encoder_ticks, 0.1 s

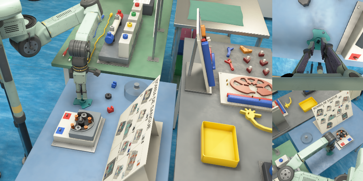R joints -11 103 79 138 73 87 -98, 383 -274 52, 0 0 -100, -50 -87 0, 20. Torso joints 616. Base. Camera 41 -1254 975, 41 63 -66, 86 -50 6
1923,3223,2947,3613,2879,3041,937,20,616,0,0,2048

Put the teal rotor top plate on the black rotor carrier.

1926,3222,2956,3614,2885,3036,928,38,616,0,0,2048
